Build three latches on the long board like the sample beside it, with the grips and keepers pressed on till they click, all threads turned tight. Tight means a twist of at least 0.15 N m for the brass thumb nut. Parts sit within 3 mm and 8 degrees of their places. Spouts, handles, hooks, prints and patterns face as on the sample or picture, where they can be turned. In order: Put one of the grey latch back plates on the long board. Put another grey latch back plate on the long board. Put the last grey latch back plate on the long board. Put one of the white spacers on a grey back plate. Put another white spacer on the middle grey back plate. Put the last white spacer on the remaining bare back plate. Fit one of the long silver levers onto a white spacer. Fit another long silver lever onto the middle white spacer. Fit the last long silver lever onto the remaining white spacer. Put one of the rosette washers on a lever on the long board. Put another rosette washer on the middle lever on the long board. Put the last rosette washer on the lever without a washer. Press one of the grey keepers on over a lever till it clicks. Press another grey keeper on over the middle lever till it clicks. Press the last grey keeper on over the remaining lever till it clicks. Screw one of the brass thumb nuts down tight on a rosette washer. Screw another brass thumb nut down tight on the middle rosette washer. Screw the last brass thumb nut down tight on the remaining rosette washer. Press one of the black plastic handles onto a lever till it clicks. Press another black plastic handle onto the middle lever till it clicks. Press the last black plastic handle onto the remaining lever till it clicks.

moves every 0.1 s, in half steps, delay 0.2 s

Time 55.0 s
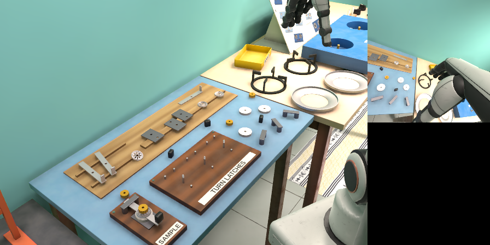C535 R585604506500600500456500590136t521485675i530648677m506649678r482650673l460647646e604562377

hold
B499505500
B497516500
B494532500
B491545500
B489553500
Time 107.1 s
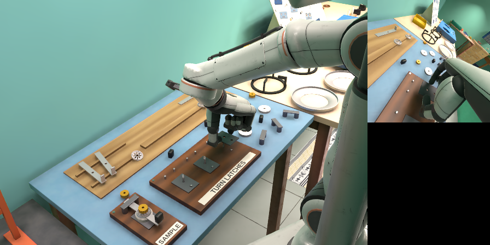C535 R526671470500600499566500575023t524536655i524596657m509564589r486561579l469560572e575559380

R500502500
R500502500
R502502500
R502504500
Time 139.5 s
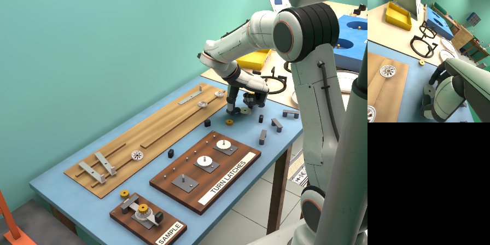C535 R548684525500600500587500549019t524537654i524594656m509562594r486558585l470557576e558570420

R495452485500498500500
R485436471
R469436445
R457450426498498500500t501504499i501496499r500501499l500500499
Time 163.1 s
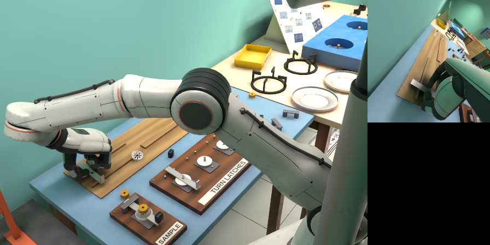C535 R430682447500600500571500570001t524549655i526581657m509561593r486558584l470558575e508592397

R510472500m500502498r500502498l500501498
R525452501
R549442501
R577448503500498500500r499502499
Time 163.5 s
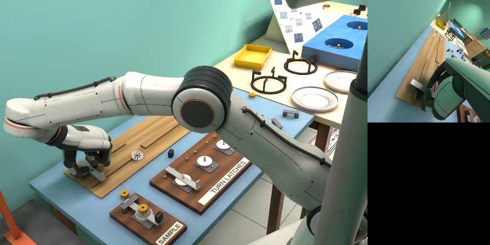C535 R431678448500600500571500570002t524549655i526581657m509563590r486559580l469559572e509591397

R596462507
R606474507500498498500
R606486505
R606492507502498498500
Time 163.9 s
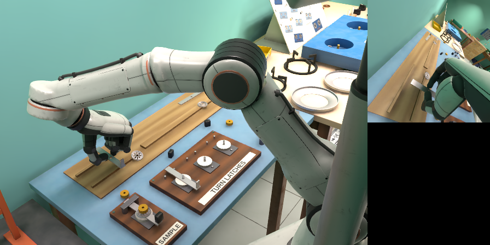C535 R448668449499600499570501571002t524549655i526581657m509564589r485561579l469559572e523577395

R608496507
R608498507
R606500507501500496500
R608500507499498496500
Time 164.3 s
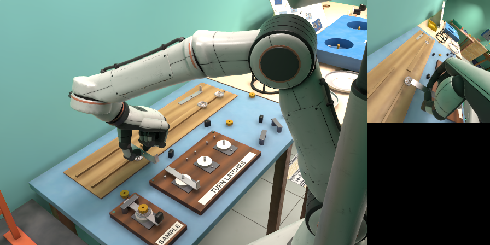C535 R470667450499600500569501572002t524549655i526581657m509564589r485561579l469559572e542566392

R608502507500498498500
R606504507
R596506507502498498500
R581510506
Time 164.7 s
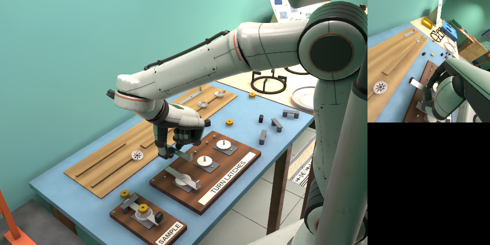C535 R493668452499600499568501573002t524549655i526581657m509564589r485561579l469559572e559560387

R561514505
R535514502
R516510500
R506506501
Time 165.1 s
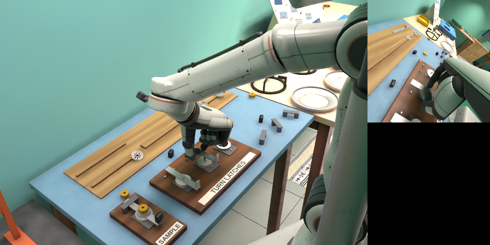C535 R509670453499600500567501574002t524549655i526581657m509564589r485561579l469559572e572559382

hold
hold
hold
hold
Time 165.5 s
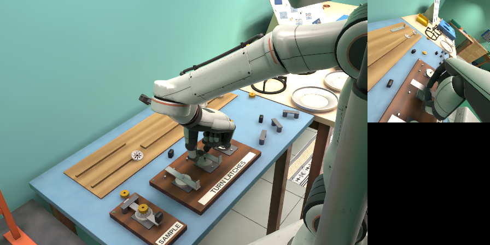C535 R510672453500600500567500574002t524549655i526581657m509564589r485561579l469559572e572559381

hold
R500498502
hold
hold
R502500500
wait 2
R500502500500498500500
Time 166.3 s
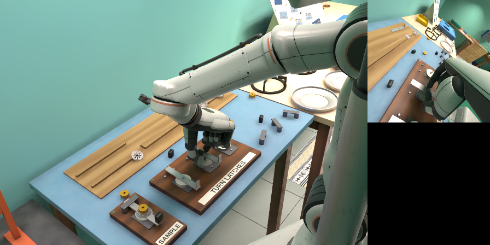C535 R510672453500600500567500574002t524549655i526581657m509564589r485561579l469559572e572559382

R500504500500496500500
R502504500500496500500
hold
R502500500
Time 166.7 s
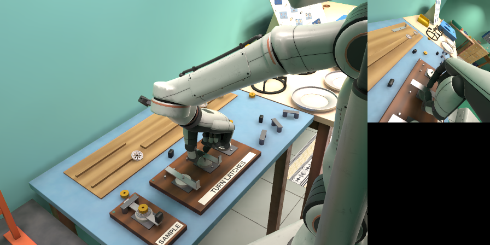C535 R510673453500600500566500575002t524549655i526581657m509564589r485561579l469559572e572559382

R500502500
R502504500
R502504500
R502504500
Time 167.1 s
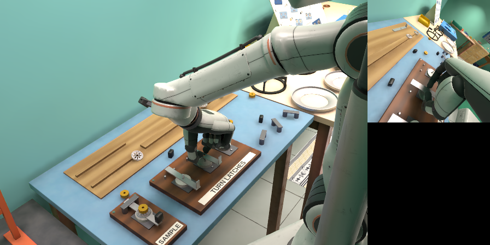C535 R510673453500600500566500575002t524549655i526581657m509564589r485561579l469559572e572559382

hold
R502504500
R502506500
R500508500
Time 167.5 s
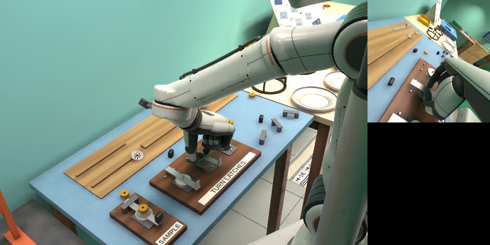C535 R510674453500600500566500575002t524549655i526581657m509564589r485561579l469559572e572559382

R500506502
R502506502
R502498500
hold
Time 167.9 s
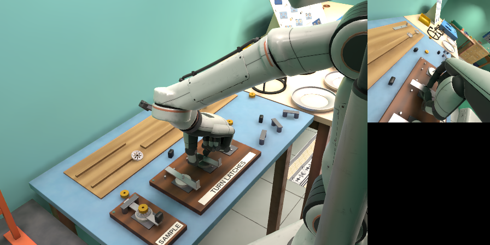C535 R510676453500600500566500575002t524549655i526581657m509564589r485561579l469559572e571559382

hold
hold
hold
hold
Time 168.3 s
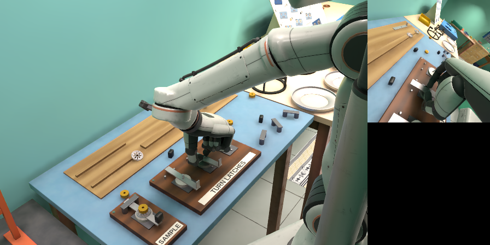C535 R510675453500600500566500575002t524549655i526581657m509564589r485561579l469559572e571559382

hold
R502500500
R502502500
R502504500
R500504502
R500504502
R502504500
R502506500
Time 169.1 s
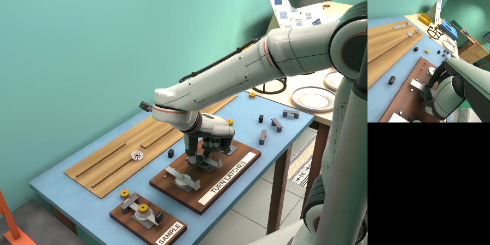C535 R510676453500600500566500575002t524549655i526581657m509564589r485561579l469559572e570559383

hold
R502502500
R502500500
hold
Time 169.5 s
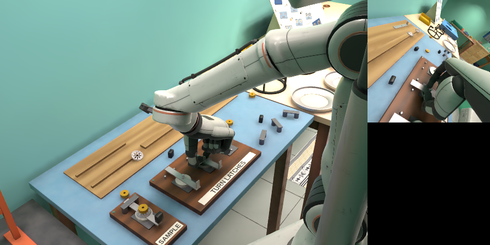C535 R510677453500600500566500575002t524549655i526581657m509564589r485561579l469559572e570559383

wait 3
Rt503511495
R502498500
R502496500500502500500
Rt501506498i501494498
R500498502500502500500t499501500i500499500
Rt499499500i500501500
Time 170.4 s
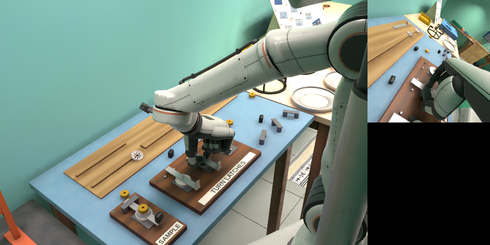C535 R510677453500600500566500575002t525549655i526581657m509564589r485561579l469559572e570559383

Rt499498499i500502499
Rt500497500i500503500
Rt500493500i499508500m500499506r500499502l500499502
Rt500496500m500499508r500497509l501497507
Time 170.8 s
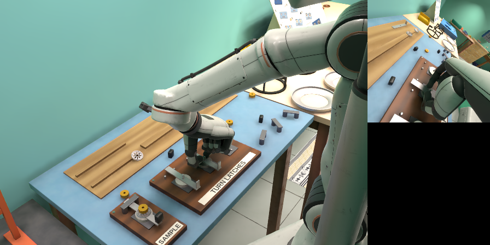C535 R510677453500600500567500574004t524548655i526582657m509564589r485561579l469559572e569559383

Rm500500508r500498506l501498505
Rm499500508l501498507
Rm499499507r501498505l501499506
R502494500500498500500m500500503l501499506
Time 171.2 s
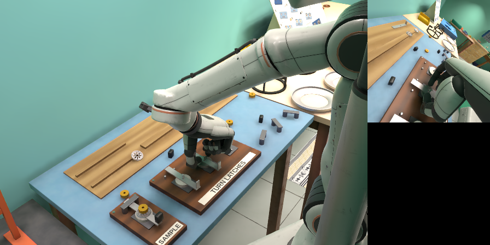C535 R510677453500600500567500574012t524543654i525589657m509563597r486558586l469557577e569559383

R502484500500496500500m500500503r500498504l501500503
R501470512500490500500i500500499r500500503
R499454539500478500500
R498452564500470500500r500501502
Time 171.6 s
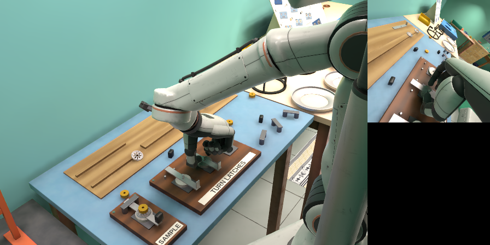C535 R510676453500600500566500575012t524543654i525590657m509562604r486556591l470555584e571559382

R498462580500464500500
R494478585500464500500
R495486587502464502500
R495492589504462501500
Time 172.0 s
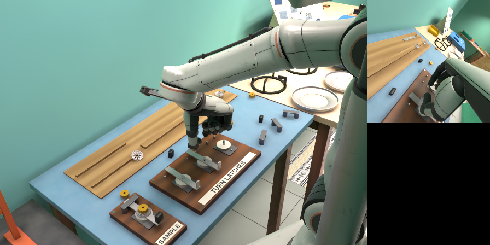C535 R509667465500600499548501587012t524543654i525590656m509562605r486557594l470556584e574559381

R496494591504462501500
R495498589502464502500
R495498589502462502500
R495500589502462502500
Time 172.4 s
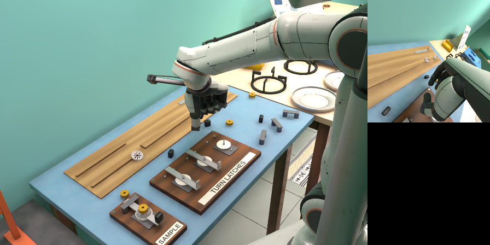C535 R508665484501600499522501598012t524543654i525590656m509562605r486557594l470556584e571559384

R496498591503462503500
R496500591503462503500
R495500587503464503500
R494500583503466503500
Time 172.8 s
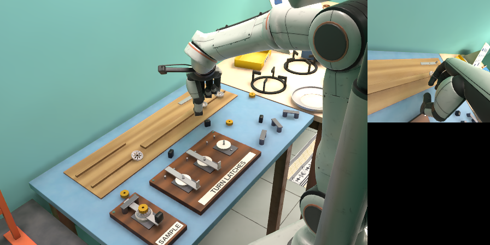C535 R506665504501600498493502600012t524543654i525590656m509562605r486557594l470556584e567560393

R496500583503466503500
R496504581503466503500
R496510583503464503500
R494516585503464503500
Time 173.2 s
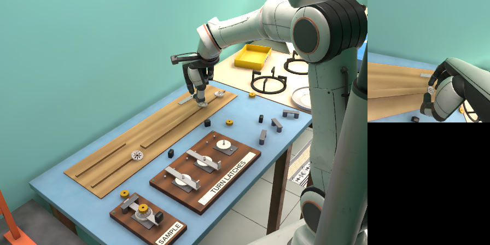C535 R505665522501600499467502595012t524543654i525590656m509562605r486557594l470556584e563564406

R494528583503464503500
R493538579503464503500
R496550562501470504500
R497554540501478504500
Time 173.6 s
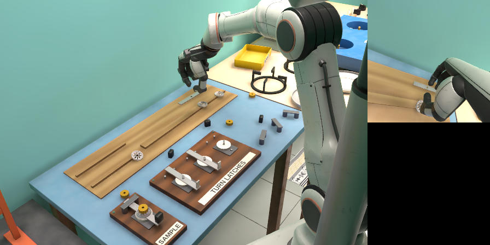C535 R504669541502600499443501582012t524543654i525590656m509562605r486557594l470556584e560572424

R498544519503486503500
R499528506503492503500
R500514500
R500506498
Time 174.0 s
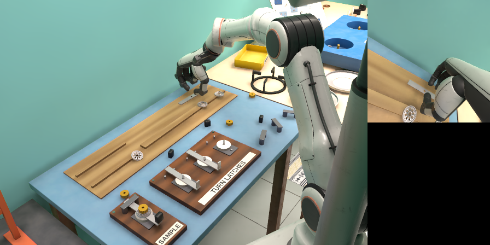C535 R503679551501600500429501571012t524543654i525590656m509562605r486557594l470556584e559581437

R500500498500500500500
hold
hold
hold
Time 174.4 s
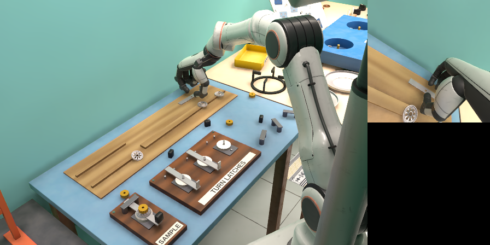C535 R503681551500600500428500570012t524543654i525590656m509562605r486557594l470556584e559582438

hold
hold
R501498496
hold
R500496498
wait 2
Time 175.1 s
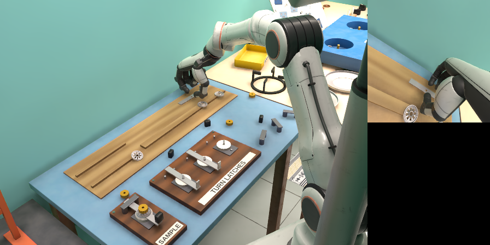C535 R503681551500600500428500570012t524543654i525590656m509562605r486557594l470556584e559582438

R502500498
R500504498
R500506500500500502500
R500506500
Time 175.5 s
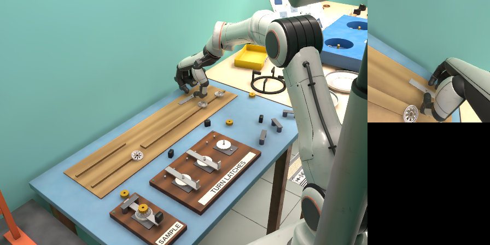C535 R503681551500600500428500570012t524543654i525590656m509562605r486557594l470556584e559582438

R502504498
R502504498
R502504498
R502506498
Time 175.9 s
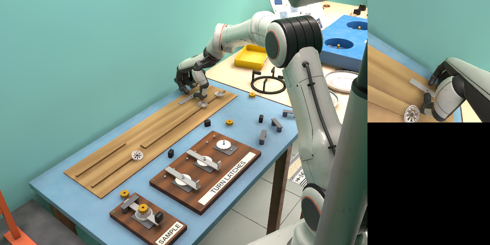C535 R502683551500600500428500570012t524543654i525590656m509562605r486557594l470556584e559582438

hold
hold
Rt500503500i500498500
Rt500505500i500495500
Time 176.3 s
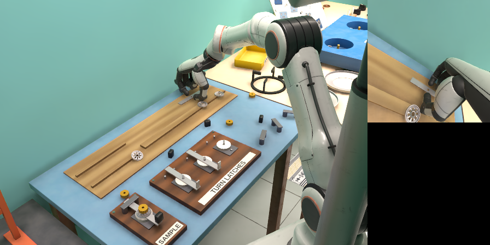C535 R503684551500600500428500570012t524543654i525590656m509562605r486557594l470556584e558583438

hold
Rt500503500i500495500
Rt500502500i501495500
Rt500502500i501495500
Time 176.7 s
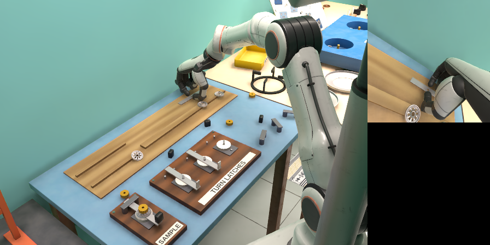C535 R503684551500600500428500570005t524547654i525586657m509562605r486557594l470556584e558583438

Rt500503500i500495500
Rt500503500i500495500
Rt500501499i500498499
Rt501505497i501495497m500500497r500501497l500500498
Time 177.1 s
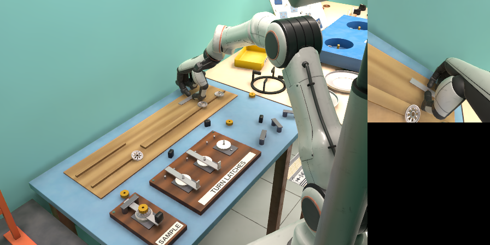C535 R502684551500600500428500570001t524549655i526582657m509562605r486557594l470556584e559583438

Rt501508496i501492495m500500495r500500496l501500496
Rt502510496i502491495r500500496
Rt501511495i502490495m500500495r499500496l501501496
R500500500m500500496r499500496l501501496
Rm500500496r500501496
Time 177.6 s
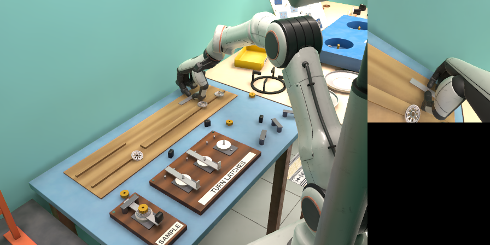C535 R503684551500600500428500570001t524549655i526581657m509562601r486557590l470556581e558583438

Rm500500496r500501496l500501497
R502500498m500500496r500501496l500501497
R502498498m500500496r500501496l500501497
R502492498m500501496l500501497
